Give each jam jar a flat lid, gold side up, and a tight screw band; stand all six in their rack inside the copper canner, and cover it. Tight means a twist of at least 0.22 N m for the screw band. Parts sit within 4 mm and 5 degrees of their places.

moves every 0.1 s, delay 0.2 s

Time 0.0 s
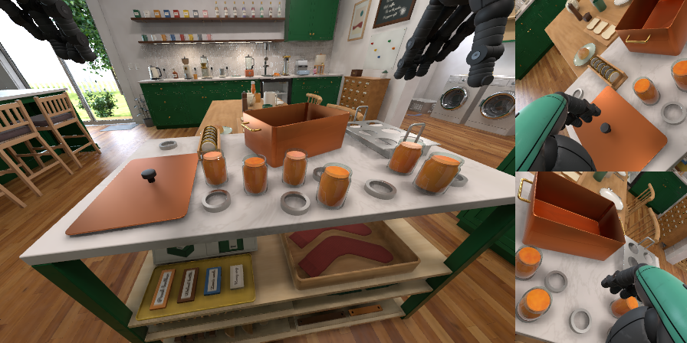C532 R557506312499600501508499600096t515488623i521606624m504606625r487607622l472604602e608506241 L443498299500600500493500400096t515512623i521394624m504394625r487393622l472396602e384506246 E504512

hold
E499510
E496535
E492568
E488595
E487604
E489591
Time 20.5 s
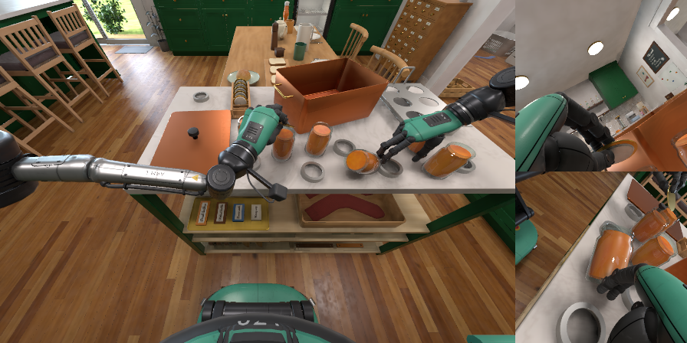C552 R601592329499600500400499502081t515498625i523595625m506593626r490540566l478539560e621536250 L513570337544550575475587457000t515460625i523446626m507445625r490457556l478458551e403547284 E500543

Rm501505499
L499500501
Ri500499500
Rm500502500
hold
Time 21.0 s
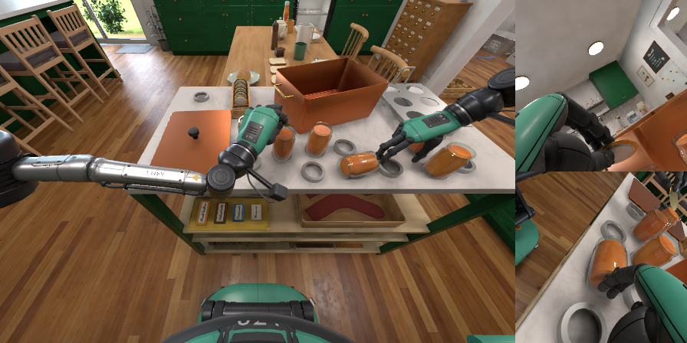C552 R601592329499600500400499502084t515498625i524596625m507596625r490540566l478539560e621536250 L513570337544550575475587457000t515460625i523446626m507445625r490457556l478458551e403547284 E500543

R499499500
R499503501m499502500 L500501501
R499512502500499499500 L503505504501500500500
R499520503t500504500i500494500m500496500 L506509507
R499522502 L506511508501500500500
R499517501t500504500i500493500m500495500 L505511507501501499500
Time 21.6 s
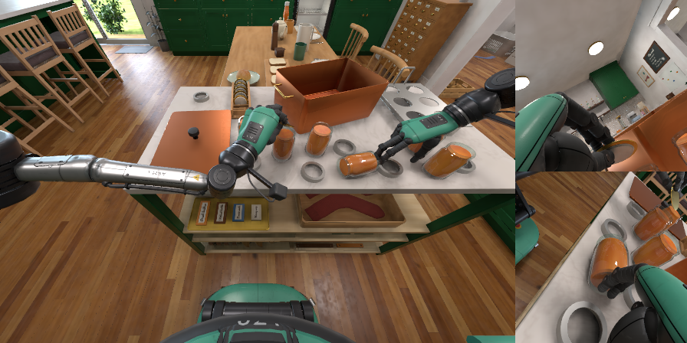C552 R601596329500600500400500501083t515498625i523596625m506597625r490540566l478539560e621537252 L514571338544549575475587458000t515460625i523446626m507445625r490457556l478458551e404549285 E500543

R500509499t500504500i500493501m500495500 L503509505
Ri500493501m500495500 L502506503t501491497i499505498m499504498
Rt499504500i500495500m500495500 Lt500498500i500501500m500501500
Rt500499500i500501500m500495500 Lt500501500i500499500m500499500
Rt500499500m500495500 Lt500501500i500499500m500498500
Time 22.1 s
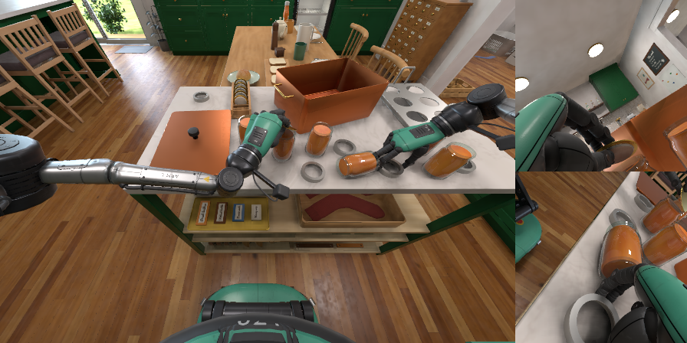C552 R601601330500600500400500501068t515504625i523585626m506588625r490540566l478539560e620538253 L516576341545548575475588459000t515460625i523446626m506445626r490457556l478458551e407552285 E500543

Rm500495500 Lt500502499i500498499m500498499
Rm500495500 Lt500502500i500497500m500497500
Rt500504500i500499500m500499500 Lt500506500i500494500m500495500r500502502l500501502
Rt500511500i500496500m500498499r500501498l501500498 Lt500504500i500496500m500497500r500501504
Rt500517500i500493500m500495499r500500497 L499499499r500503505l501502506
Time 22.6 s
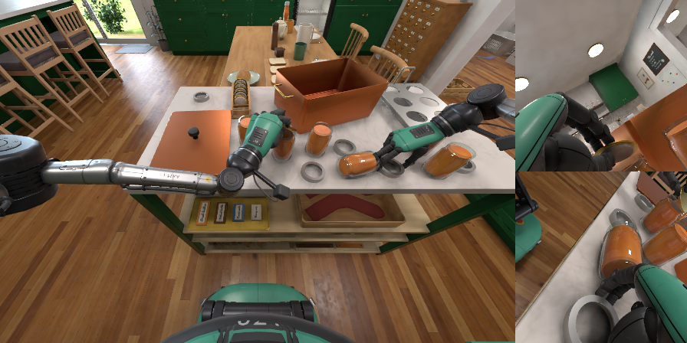C552 R601601330500600500400500501067t515502624i524586626m506582626r490540566l478539560e620538253 L516576341545548575475588459008t515464625i524441626m506441626r490457556l478458551e407551285 E500543

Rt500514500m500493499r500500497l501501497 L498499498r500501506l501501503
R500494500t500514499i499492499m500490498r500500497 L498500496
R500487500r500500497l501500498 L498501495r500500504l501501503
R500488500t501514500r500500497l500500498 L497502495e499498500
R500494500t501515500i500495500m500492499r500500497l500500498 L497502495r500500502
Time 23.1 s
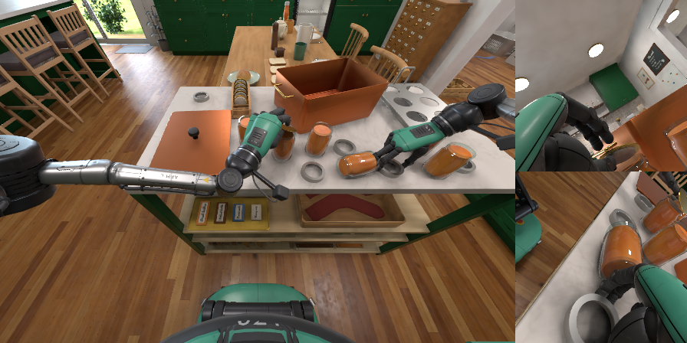C552 R601600330500600500400500501063t515505624i524584625m506583625r490540562l479540556e620538252 L516576340545548575475588459012t515467625i524439626m506439625r490460563l479460556e406552285 E500543

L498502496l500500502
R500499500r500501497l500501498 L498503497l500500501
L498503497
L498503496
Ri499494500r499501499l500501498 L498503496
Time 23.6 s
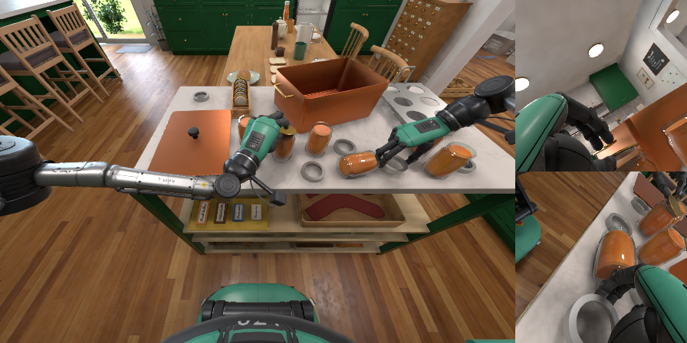C552 R601598330500600500400500501063t515505624i524584625m506583625r491541557l479541553e621538252 L514577338545548575475588459012t515466625i524439626m506439625r490460566l479461559e405551284 E500543

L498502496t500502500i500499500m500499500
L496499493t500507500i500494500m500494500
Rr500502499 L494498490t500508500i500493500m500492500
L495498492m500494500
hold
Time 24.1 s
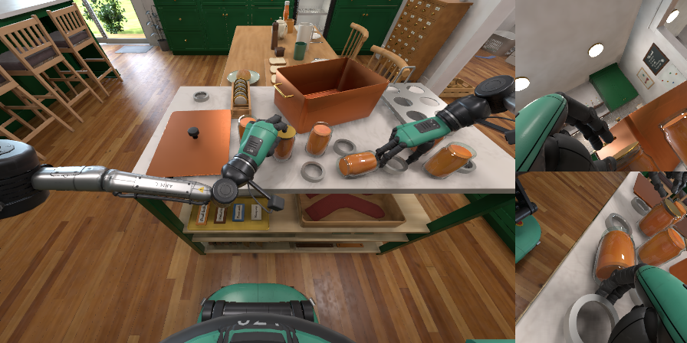C552 R601598330500600500400500501063t515505624i523584626m506583625r490542556l478542551e620538252 L513578335545548575475588459019t515470625i524436626m506436625r490460566l479461559e403552283 E500543

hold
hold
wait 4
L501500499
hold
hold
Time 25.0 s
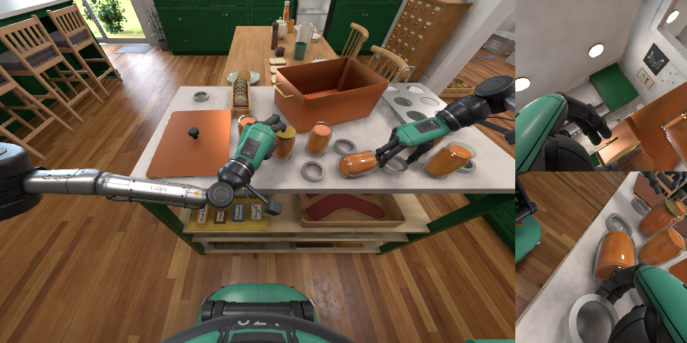C552 R601598330500600500400500501063t515505624i523584626m506583625r490543556l478542551e621538252 L512577334545548575475588459028t515475625i524432626m506432625r490460566l479461559e402552282 E500543

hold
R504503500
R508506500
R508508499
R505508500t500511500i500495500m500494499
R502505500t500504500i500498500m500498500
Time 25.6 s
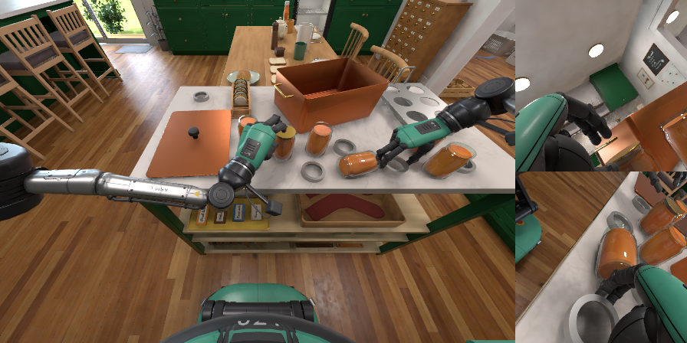C552 R603600329500600500400500501063t515505624i523584626m506583625r490543556l478542551e620538252 L512578334545548575475588459028t515475625i524432626m506432625r490460566l479461559e402552282 E500543

Rt500499500i500501500m500501500
Rt500499500i500502500m500501500
Rt500498500i500502500m500502500
Rt500498500i500503500m500502500
Rt500495500i500507500m500507500r500499501l500499501
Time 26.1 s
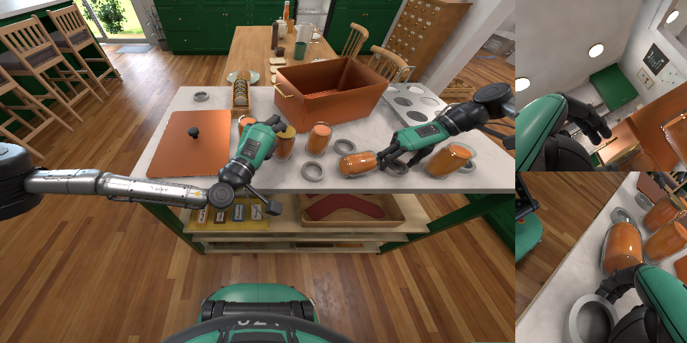C552 R603601330500600500400500501067t515503624i524586626m506584625r490543556l478542551e620539253 L512578334545548575475588459028t515475625i524432626m506432625r490460566l479461559e402552282 E500543

Rt500496500m500508500r500499502
Rt500499500r500498506l501498505
Rr500499504l501499504
Ri500501500r500497504 L500499500
Rt500501500r500498504l501499503
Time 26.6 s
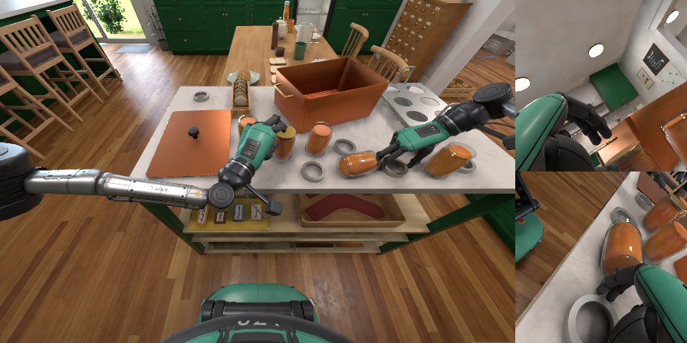C552 R603601330500600500400500501079t515499624i524593626m506593625r490541560l479540554e620539253 L512578334545548575475588459028t515475625i524432626m506432625r490460566l479461559e402552282 E500543

R500493500e500494501
R500479500l500499502
R499464505502504499500t500497500i500503500m500503500r500501501l500500502
R497456513504513496500r500501501
R495454521507521494500t500498500r500501501
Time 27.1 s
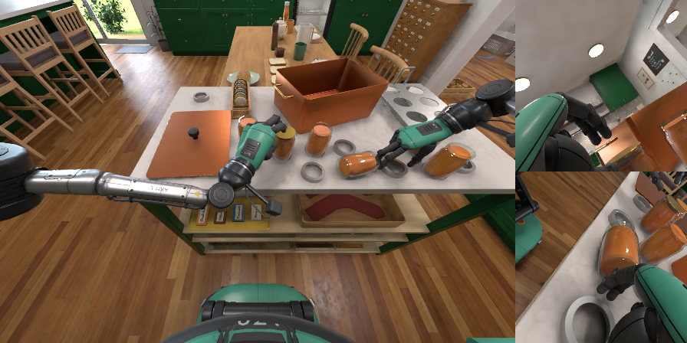C552 R603594331501600501400501503080t515499624i524594626m506594625r490539565l479539558e621536252 L512578334545548575475588459028t515475625i524432626m506432625r490460566l479461559e402552282 E500543

R492459525509527493500
R488470521510529492500
R482481511510530492500
R476492501510530492500
R471501493511529492500
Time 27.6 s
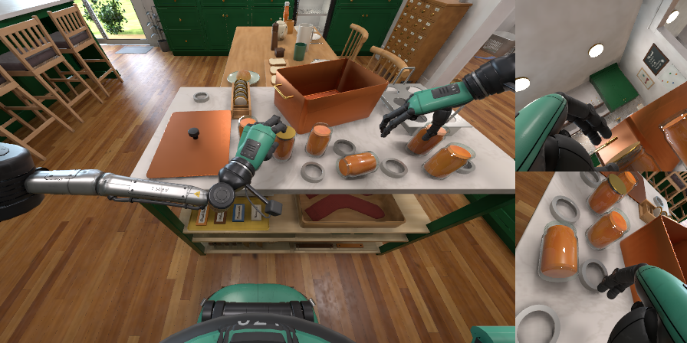C552 R600576341515598510410509543084t515497624i524596626m506596625r490540566l479539559e623532245 L512578334545548575475588459028t515475625i524432626m506432625r490460566l479461559e402552282 E500543

R467507487511529492500
R464512482511529492500
R463514480510529492500
R463516480510527493500
R467515482509524494500e494500524
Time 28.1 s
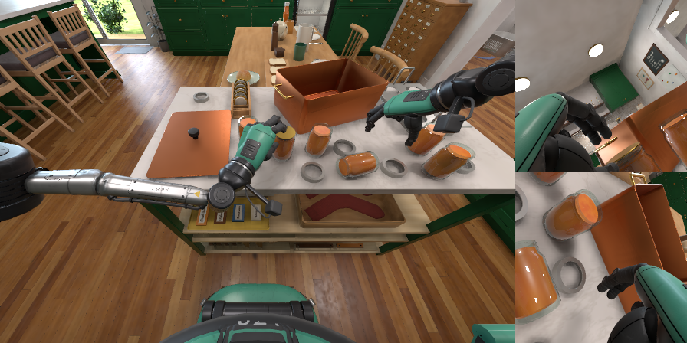C552 R585579336536592515446508584084t515497624i524596626m506596625r490540566l479539559e625533238 L512578334545548575475588459028t515475625i524432626m506432625r490460566l479461559e402552283 E500543

R474512485507520495500
R483507490505514496500
R491504494
R498501498
R501499500500500500500
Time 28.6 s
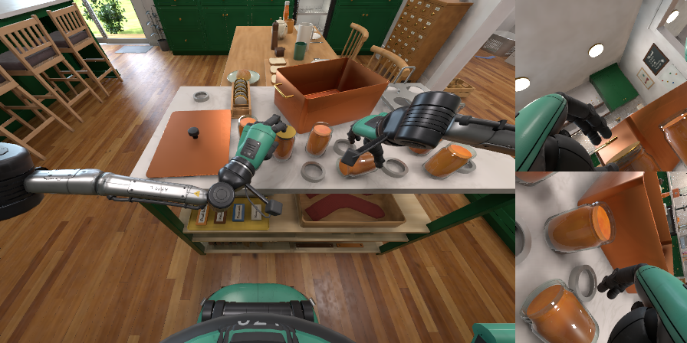C552 R572584328549587511478500598084t515497624i524596626m506596625r490540566l479539559e622533248 L512577334545548575475588459028t515475625i524432626m506432625r490460566l479461559e402552282 E500543

hold
R501503500
R502511500
R502519500
R502522500
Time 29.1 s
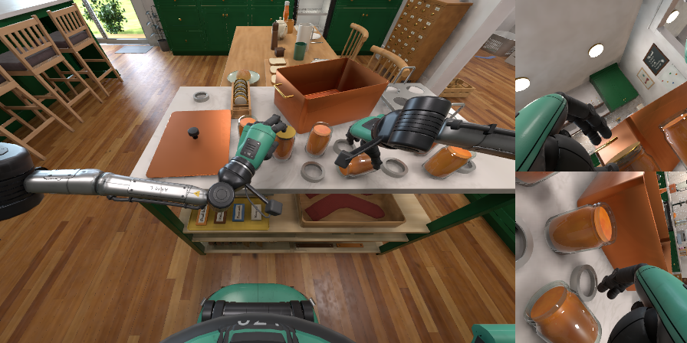C552 R572585328549587511478500598084t515497624i524596626m506596625r490540566l479539559e622534248 L512577334545548575475588459028t515475625i524432626m506432625r490460566l479461559e402552282 E500543

R501521500t500505500i500496500m500495500
R500519500
R500514500t500505500i500496500m500495500
R500507500t500505500i500496500m500495500
Rt500505500i500496500m500495500
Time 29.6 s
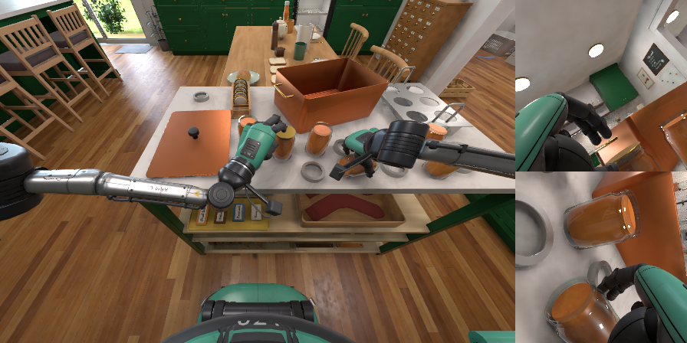C552 R572596328549586511478500598075t515502624i524592626m506591625r490540566l479539559e622537249 L512577334545548575475588459028t515475625i524432626m506432625r490460566l479461559e402552282 E500543

Rt500505500i500496500m500495500
Rt500505500i500496500m500495500
Rt500505500i500496500m500495500
Rt499500500i500496500m501500500
Rt500499500i500496500
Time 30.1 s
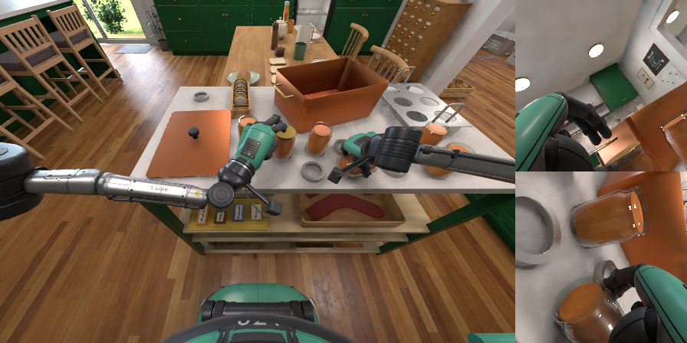C552 R572597328549586511478500598063t515508624i524586626m506585625r490540566l479539559e622537249 L512577334545548575475588459028t515475625i524432626m506432625r490460566l479461559e402552282 E500543

Ri500496500
Rt500501500i500501500
Rt500513500i500495500m499494499r500500499l500500499
Rt501527497i499488499m499487498r500500497l500500498
Rt502537492i498481497m499482496l501500497
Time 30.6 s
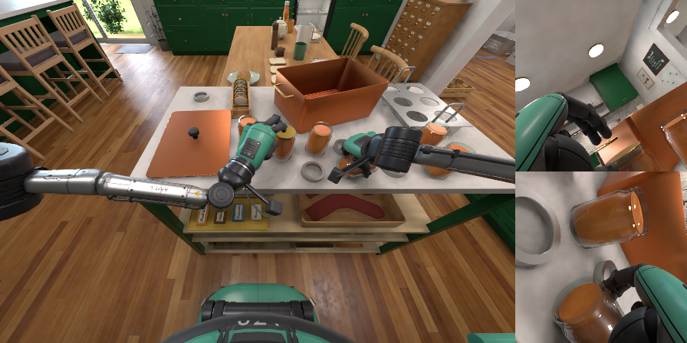C552 R572597328549587511478500598061t515508624i524583626m507585625r490540566l479539559e622537249 L512577334545548575475588459028t515475625i524432626m506432625r490460566l479461559e402552282 E500543

R500494500r500500497
R500483500t503537492i499480497m499481496r500500497l501501497
R499473501499500502500i499480497r500500497
R499469501498499507500r500500497l500500498
R499474501496498512500t501537491r500500497l500500498
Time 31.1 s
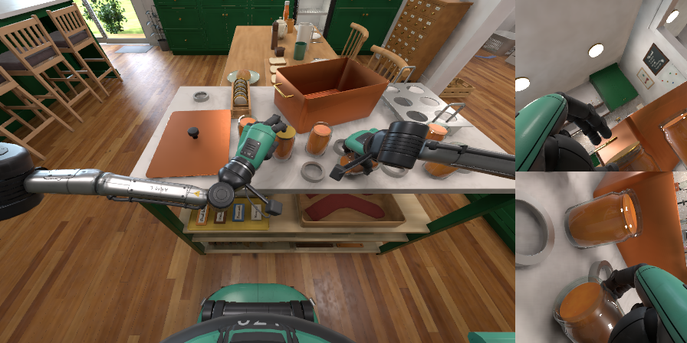C552 R572590328547588510478501598057t516510625i524582626m506583625r491540560l479540554e622535248 L512577334545548575475588459028t515475625i524432626m506432625r490460566l479461559e402552282 E500543

R499483501494498515500
R499491501493497517500
R499494502492497518500r499501498l500501499
R499496502492497519500
R499498502493498519500
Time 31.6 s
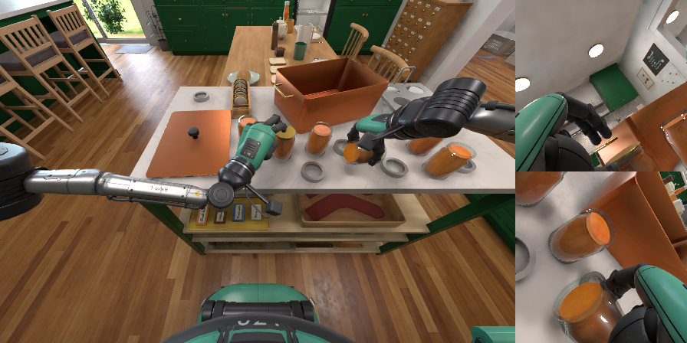C552 R571584328520598501472505596057t516510625i524582626m506583625r490541557l479540552e624533241 L512577334545548575475588459028t515475625i524432626m506432625r490460566l479461559e402552282 E500543

R499499501493498519500r500502499l500501499
R500499501493498519500
R500500502493497518500
R500501502493497518500
R500501502493497519500
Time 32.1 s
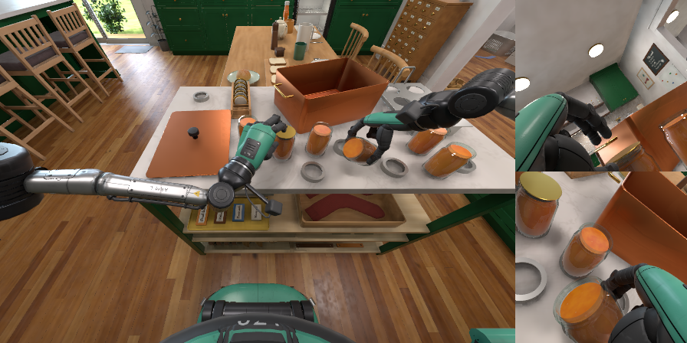C552 R569585329489599490467506594057t515511625i524582626m506583625r490542556l478541551e625534238 L512577334545548575475588459028t515475625i524432626m506432625r490460566l479461559e402552282 E500543

R500501501492498519500
R500502501492498519500
R501502501493498518500
R501503501493497518500
R501503501492497519500e497502512
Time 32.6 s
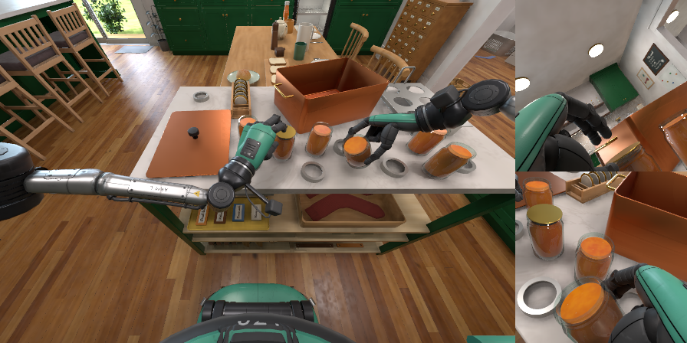C552 R568586329456586475459505591057t514511625i524582626m506584625r490542556l478541551e625535239 L512577334545548575475588459028t515475625i524432626m506432625r490460566l479461559e402552282 E500543

R500504501492497519500
R500503502493498518500
R500505500493498518500
R500504501493498517500
R500504501494498515500
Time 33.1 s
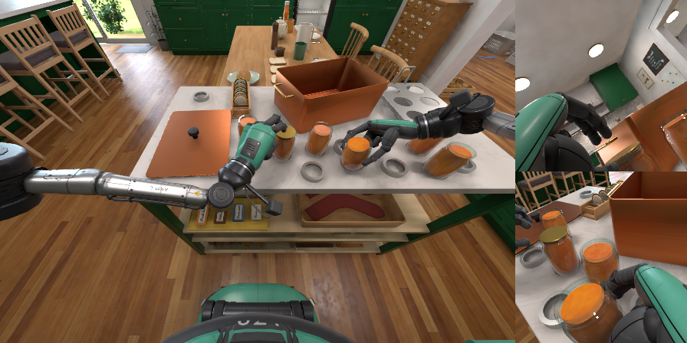C552 R568588329432563463453502588057t514510624i524582626m506584625r490542556l478541551e623538245 L512577334545548575475588459028t515475625i524432626m506432625r490460566l479461559e402552282 E500543

R500503500495498512500
R500502500497499508500
hold
R500498499499500501500
R500498499
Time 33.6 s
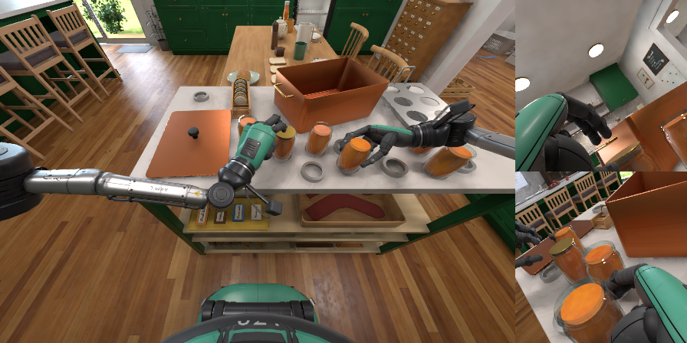C552 R567589330424550458451500587057t513510624i524582626m506584625r490542556l478541551e621542250 L512577334545548575475588459028t515475625i524432626m506432625r490460566l479461559e402552282 E500543

hold
R499501500
R499505499e499507501
R500508499e499509500
R500510499
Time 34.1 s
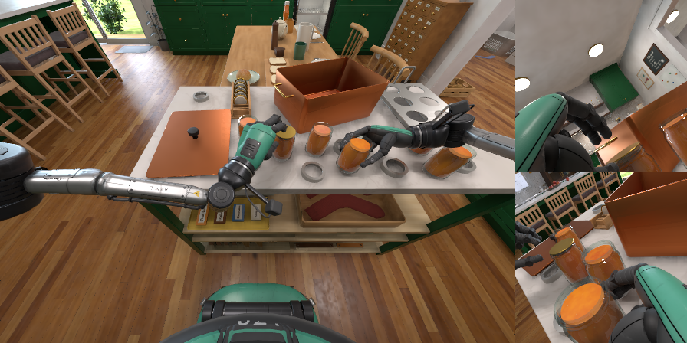C552 R567591330424550457451500587057t513510624i524582626m506584625r490542556l478541551e621543250 L512578334545548575475588459028t515475625i524432626m506432625r490460566l479461559e402552282 E500543

R500507500
Rt505537492i498481497m501481496
R500500500t503521497i499489499m501489498
R500499499t500502500i500499500m500499500
Rt500499500i500501500m499501500
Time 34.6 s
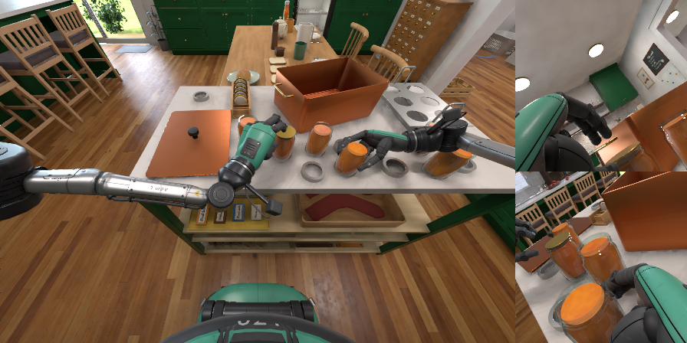C552 R567593330424550457451500587058t514510624i523582626m507584625r490542556l478541551e620545251 L512577334545548575475588459028t515475625i524432626m506432625r490460566l479461559e402552282 E500543

Rt500499500i500502500m499502500
R500499500t501499500i500502500m500502500
Rt501499500i500503500m500502500
Rt501493500i500507500m500507500r500498502l500499502
Rt502490500i500510500m500509500r500498506l501498505
Rt501494500i500507500m500506500l500499504
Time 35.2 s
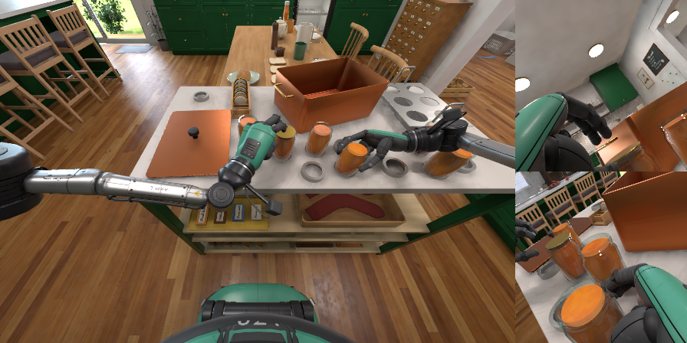C552 R567593330424550457451500587071t514503624i523589626m506590626r490541557l478541552e620545251 L512577334545548575475588459028t515475625i524432626m506432625r490460566l479461559e402552282 E500543

Rm500501500 L499500500500499500500t500501500i500499500m500499500
Rt500501500r500500502l500500502 L498501500496497495500t500507500i500493500m500493500
Rr500500502 L496503500492496489500t500512500i500488500m500488500
Rr500500502 L493505500488494484500t500516500i500484500m500484500e501509497
Rr500500502l500500502e500503499 L491506500485492482500t500517500i500483500m500483500
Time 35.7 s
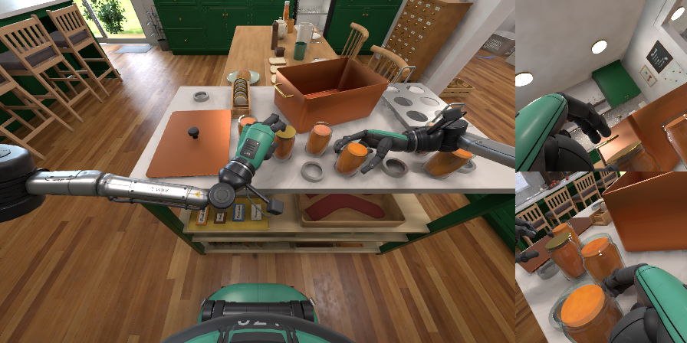C552 R567593330424550457451500587079t514500624i523594626m506593626r490540563l478540557e620545251 L511578334546549574483587453040t515481625i524426626m506425625r490460566l479461559e402554282 E500543

Rr500500502 L492506500483492480500t500517500i500483500m500484500
R501499500r500500502 L493508500483492479500
R510492506l501500501 L493506501484491479500i500495499
R521486512501499499500t501498500i500503500m500503500e496505507 L494506501483491479500e504511497
R524484519505496495500 L496506502483491479500e505509498
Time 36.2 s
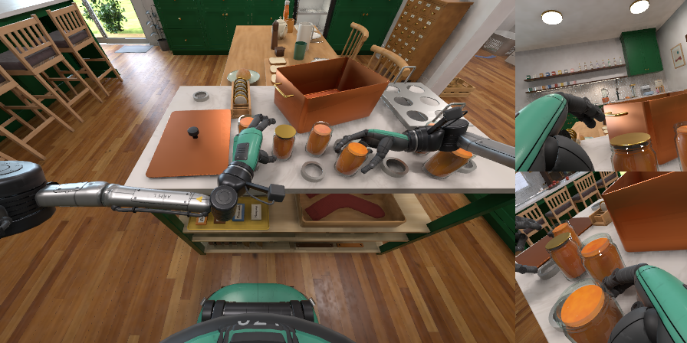C552 R569592330424550457451500587079t514500624i523594626m506593626r490540566l478540559e620545251 L508582334554552566520569430083t515502625i524404626m506404626r490460566l479461559e403561279 E500543

R520486522511493490500 L498506502483491480500
R509490521516490484500t500499500 L498507503483491480500
R499498517519488481500 L499507504484492479500
R494502514521487479500 L501505504485492480500e507510499
R492504513521487479500 L503505505485492481500e509508501
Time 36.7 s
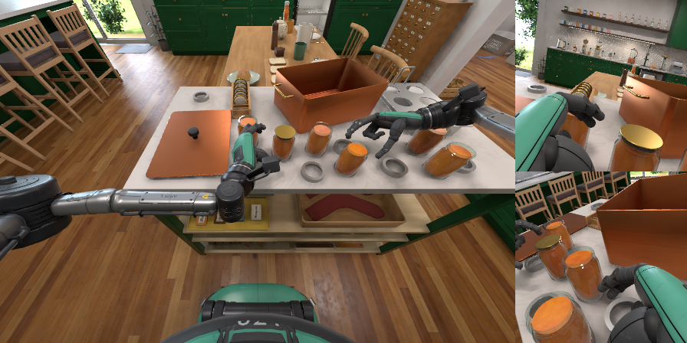C552 R577588340443572461439495579084t515497624i524597626m506596626r490540566l479540559e616545259 L507585335564549560551531420084t515503625i524404625m506404625r490460566l479461559e405567277 E500543

R492504513521487479500 L505503504487493484500
R491505512521487480500 L504503503490495488500
R492505511520487481500 L502501502494497494500
R492504510519488482500 L501500501498499498500
R494504508516490485500
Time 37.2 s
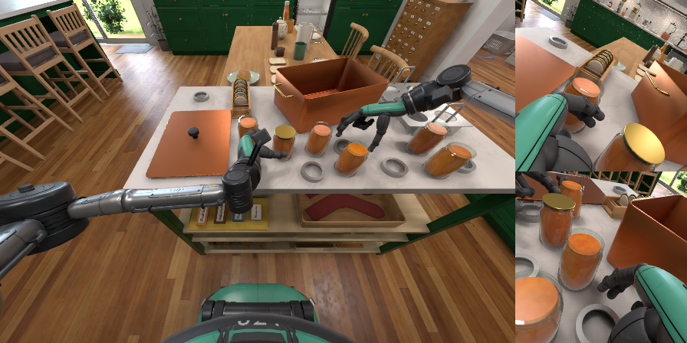C552 R575591348482597483421495561084t515497624i524597626m506596626r490540566l479540559e615542261 L509587337569544557564500423084t515503625i524404625m506404625r490460566l479461559e409571277 E500543

R496503506512493489500
R498502503507496494500
R499500501
hold
hold
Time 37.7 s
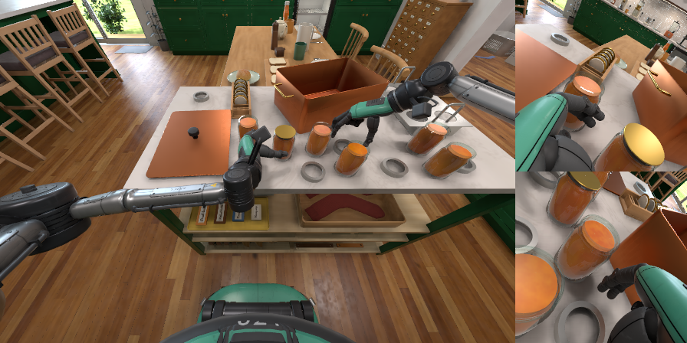C552 R573593351500600500414500551084t515497624i524597626m506596626r490540566l479540559e616541261 L509587337569544557564500423084t515503625i524404625m506404625r490460566l479461559e409571278 E500543

R499509500 L506504505e506507499
R499518499t500503500i500498500m500498500 L512509510500500499500e514514498
R500522499499500500500t500505500i500496500m500496500 L517512514e518514500
R501519500t500505500m500496500 L517511514t500499500i500504500m500502500e518508504
R500511500t500505500i500496500m500496500 L516510513t500496500i500506500m500505500
Rt500505500i500496500m500495500 L513508510i500506500
